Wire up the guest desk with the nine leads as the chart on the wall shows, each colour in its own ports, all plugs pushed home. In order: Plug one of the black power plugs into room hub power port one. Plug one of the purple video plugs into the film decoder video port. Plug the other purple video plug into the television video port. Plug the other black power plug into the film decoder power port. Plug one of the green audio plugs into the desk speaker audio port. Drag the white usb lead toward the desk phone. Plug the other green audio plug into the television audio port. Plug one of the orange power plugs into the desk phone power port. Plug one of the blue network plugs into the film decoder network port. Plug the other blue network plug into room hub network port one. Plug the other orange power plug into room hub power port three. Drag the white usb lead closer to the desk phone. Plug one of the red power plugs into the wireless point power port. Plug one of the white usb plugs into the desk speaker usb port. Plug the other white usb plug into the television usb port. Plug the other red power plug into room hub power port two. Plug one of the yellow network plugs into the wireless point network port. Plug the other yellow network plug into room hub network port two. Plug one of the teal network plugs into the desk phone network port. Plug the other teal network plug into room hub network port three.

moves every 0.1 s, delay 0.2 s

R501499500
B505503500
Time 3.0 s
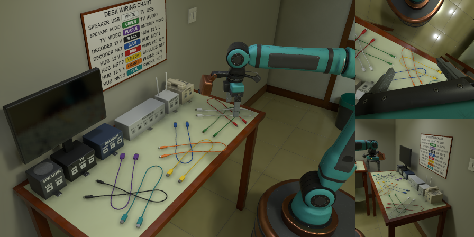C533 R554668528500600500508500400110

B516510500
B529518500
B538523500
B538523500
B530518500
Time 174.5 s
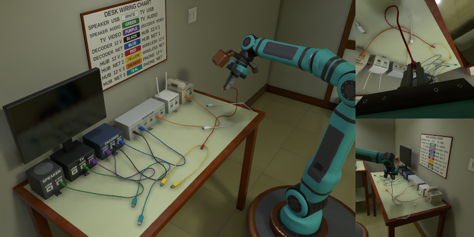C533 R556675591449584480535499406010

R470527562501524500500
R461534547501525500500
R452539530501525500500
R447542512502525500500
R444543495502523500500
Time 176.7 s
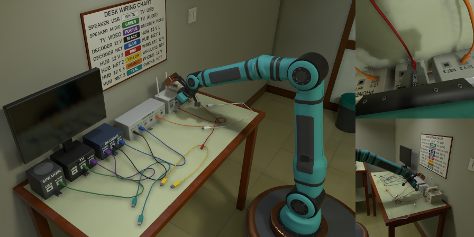C533 R496719618457585531441499419010

R499498500
R497498502500500499500
R495498503
R494499503
R494499504
R495498504
R495498504
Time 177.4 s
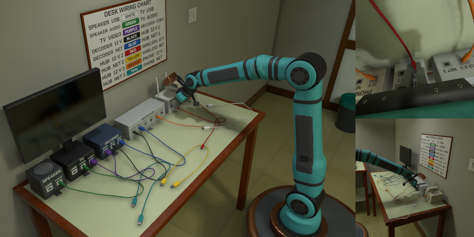C533 R495719619458585531441500419010

R495498504
R494498504
R493498505
R493498505
hold
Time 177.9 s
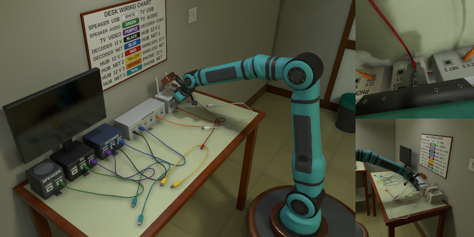C533 R493719621458586531441500420010

hold
R500498500
R501498499
hold
hold
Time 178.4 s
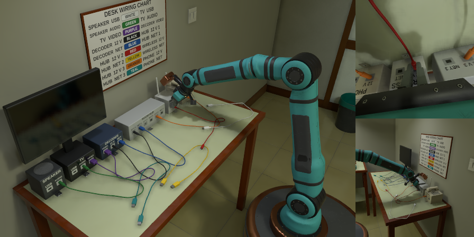C533 R492719621459586530441500419010

R501498499500500501516
hold
hold
hold
hold
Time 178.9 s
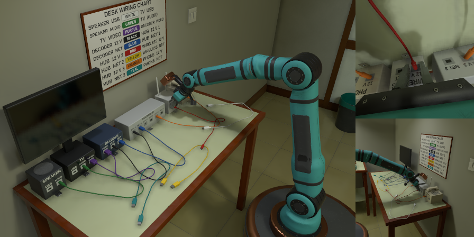C533 R492719621458585531441500419026

R504492498500498499500
R508483497500494499500
R517473498499489498500
R528467500498485497500
R541467506498482497500
R552473512498481496500
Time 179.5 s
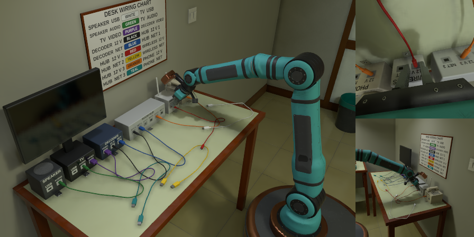C533 R494716621457586528445500417026

R560480519498481496500
R563488524498483496500
R564496527499484497500
R564501528499484497500
R564505528499483496500
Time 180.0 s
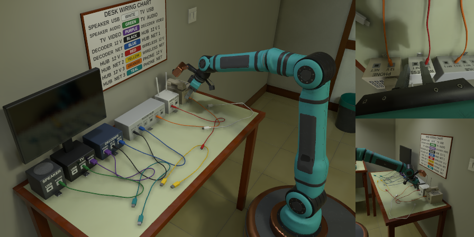C533 R514706626456588515467500405026

R562510528499481495500
R554514524500481495500
R542517518500481495500
R528517511500483496500
R516515506500486496500
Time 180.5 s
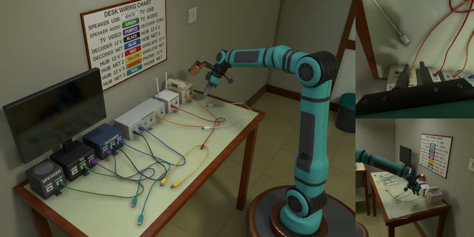C533 R538709638458591504491500400026

R508510503500491497500
hold
hold
hold
hold
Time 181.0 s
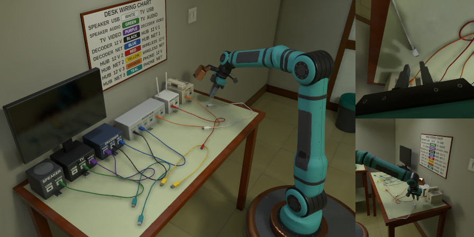C533 R545714641462593497509500400026

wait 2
R501502498500498504500
R501507498499495508500
R501514497498492513500
R500519497497490516500
R501523496497490516500
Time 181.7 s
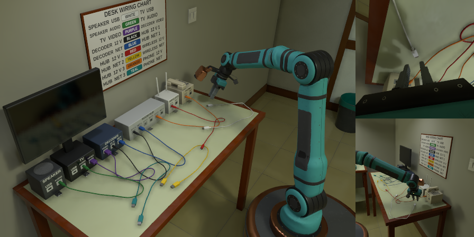C533 R545716640458591495512500401026

R501524496497492515500
R501523497498494511500
R501520498
R501513499500498503500
hold
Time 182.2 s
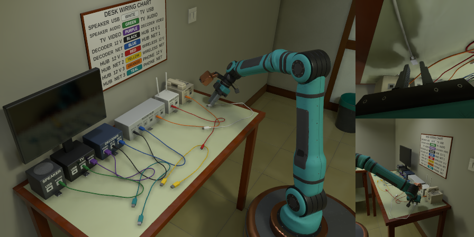C533 R545726640443581486524500403026

hold
hold
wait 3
R501499499500500500474
hold
hold
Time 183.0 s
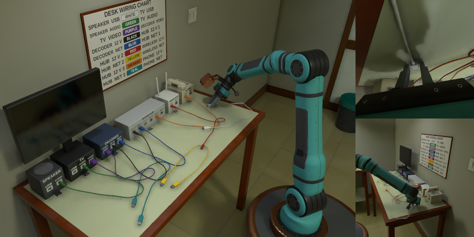C533 R545728639442580485525500403026

hold
R500493499
R500483498500501500500
R500468495500502501500
R501454490500504501500
R501443484500505501500
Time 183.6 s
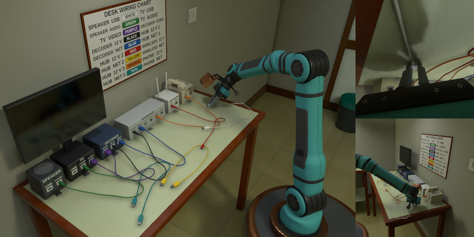C533 R545727639442580485525500403015

R500437478500505501500
R500434472500505502500
R499433467499505502500
R500434463499506502500
R500436461499506502500
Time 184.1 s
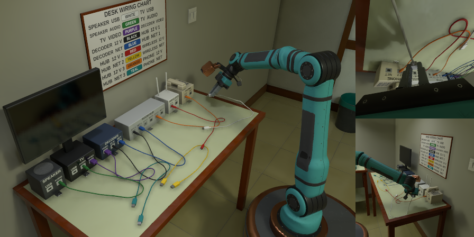C533 R545706633440579489519500402015

R499437458500506502500
R498439456500505503500
R495441453500505503500
R492444450500506503500
R487449447500506502500
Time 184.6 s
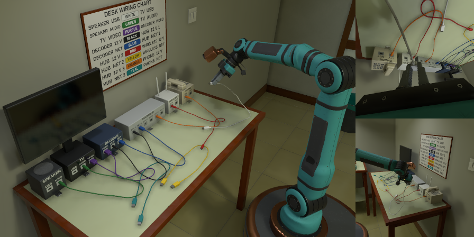C533 R544681618437578493511500401015

R483453445500506502500
R478459443500506502500
R473464442500506502500
R469469440500506502500
R466474440500506502500
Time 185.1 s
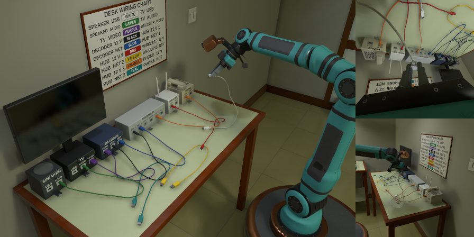C533 R538661597435576499502500400015

R463478440500505502500
R460483440500505502500
R458487441500505502500
R457491442499505502500
R455495443499505501500
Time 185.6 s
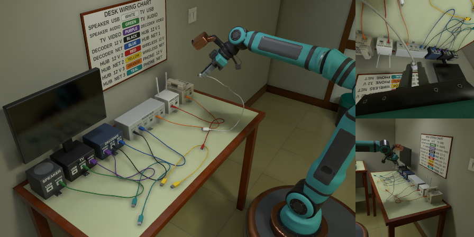C533 R524651574434575504494501400015

R454497443499505501500
R453500443500505501500
R453502443500505501500
R453504443500505501500
R453505443500505500500
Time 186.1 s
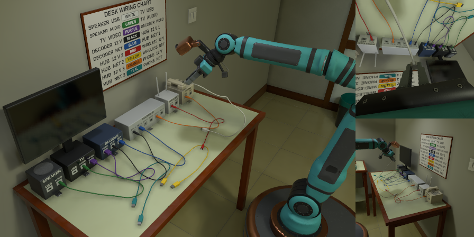C533 R506649551434574509486500401015

R453507444500505500500
R452510444500505500500
R452513445499505500500
R453514445499505500500
R454516446499504499500
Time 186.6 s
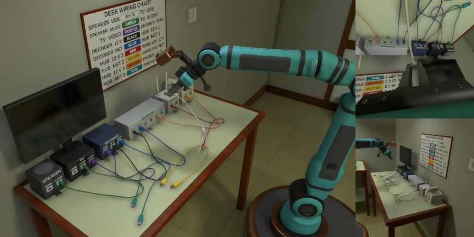C533 R487652529435575515478501402015

R454519447499504499500
R454521448499505499500
R454523448499505499500
R455525449499505498500
R455527450499505498500
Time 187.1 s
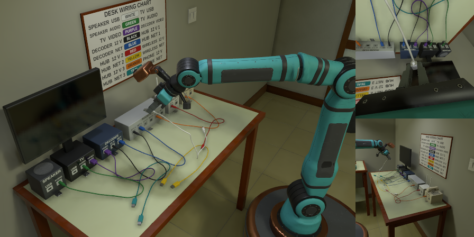C533 R468659507437576518472500404015

R455529451499505498500
R455530452499505498500
R454530453499505499500
R453531454499506499500
R453532455500506499500
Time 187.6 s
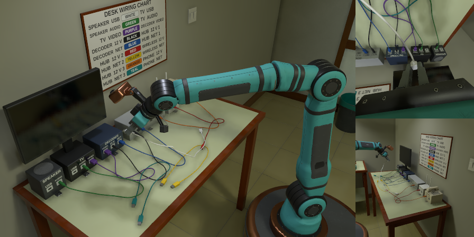C533 R449670487441578522465500406015

R452533457500506499500
R451534460500505499500
R450535462499505499500
R449537465499506499500
R448539468499506500500
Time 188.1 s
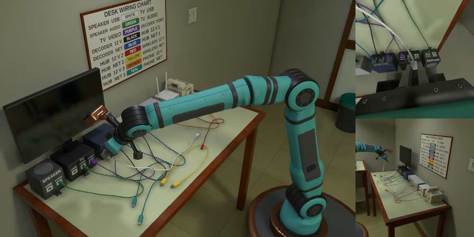C533 R430683469445579527457500410015

R447541474500506500500
R446541480500506500500
R444542487500506500500
R443542495500507501500
R444539504500506501500
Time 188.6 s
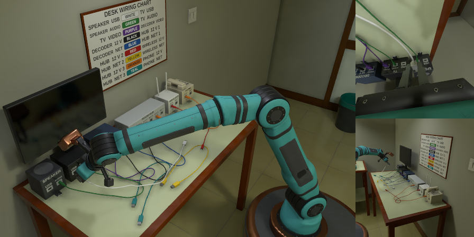C533 R408700457448580531450500414015

R449535511500506501500
R457528515500505501500
R467521517
R477514514
R488506509500501500500
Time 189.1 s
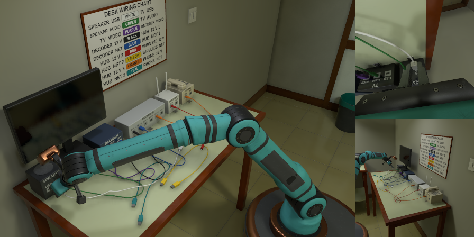C533 R386715458451580535442500418015

R495502504
hold
hold
hold
hold
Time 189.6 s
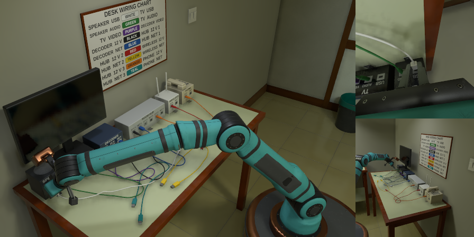C533 R380719461452580536441500419015

hold
hold
hold
R501498501
R501498502
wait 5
R499498501
R497498502
R496499504
R495499505500500501500
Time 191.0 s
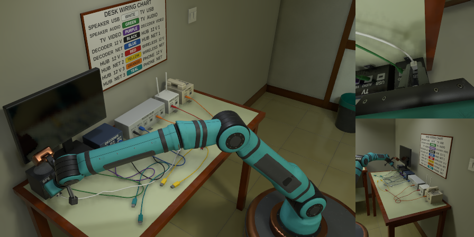C533 R380719462452580536441500419015

R495499505
R494498505
R494498505
R494497506
R493498506
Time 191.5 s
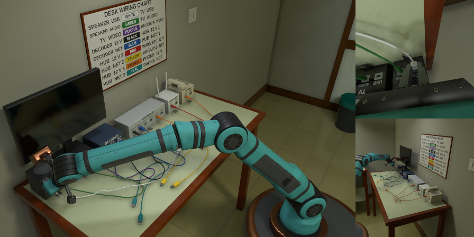C533 R378719463451580536441500419015

R492498507
R492498507
hold
hold
R498498502
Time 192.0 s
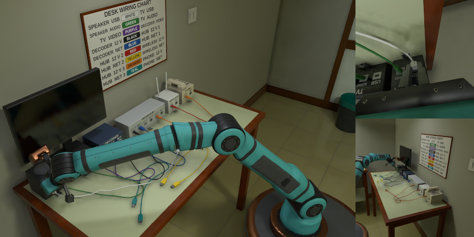C533 R377719464452580536440501420015

R501498501500500500500
hold
hold
hold
hold
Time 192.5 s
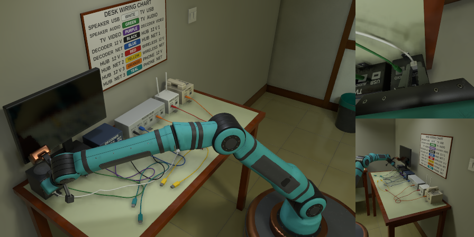C533 R376719464451579536441500419015

hold
R501498501500500500500
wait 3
R501498501500500500512
hold
hold
R504494500499503500500
R509486500499506499500
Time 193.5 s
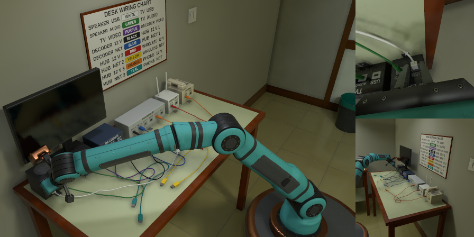C533 R376719464451579536441501419027

R520477504498511498500
R534471511498515498500
R548471520497517497500
R559475528497518497500
R564481534497518497500
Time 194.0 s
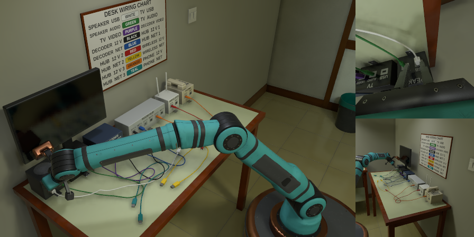C533 R381714465456581539433500425027

R567486537497517497500
R568490539497516497500
R568492540497515497500
R568494540497514498500
R567496541498514498500
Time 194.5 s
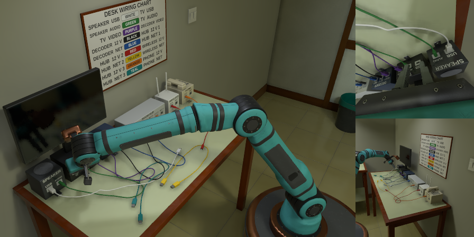C533 R406707478469584545418499443027

R567498541498513498500
R567499541498513498500
R567500542497513498500
R567500542497513498500
R566501542497512498500
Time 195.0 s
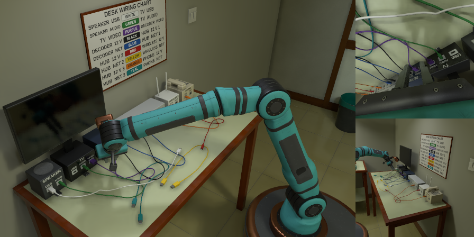C533 R432705494479586547408499460027

R566502542497512498500
R566502541497513499500
R566503541498514499500
R566503541498514499500
R565505541497515499500
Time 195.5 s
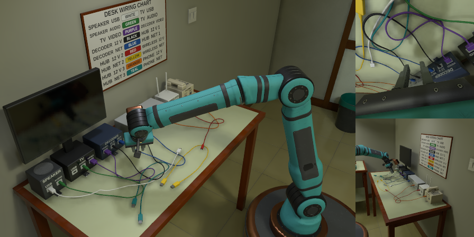C533 R458706510488588545403499476027

R565506541496516499500
R565508541496518499500
R560510538496518499500
R553512532496519500500
R539513524497517500500
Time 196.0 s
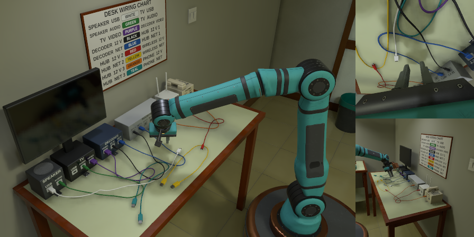C533 R484709527498590543400499497027

R526513515497515500500
R514510508498510499500
R507505504499506499500
hold
hold
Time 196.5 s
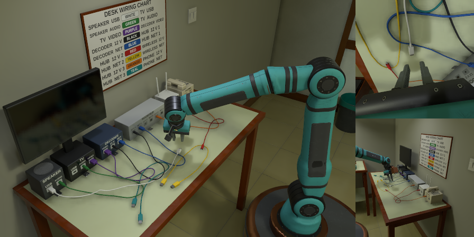C533 R499714536507592538402500519027

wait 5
R501500499
hold
hold
R501499499
hold
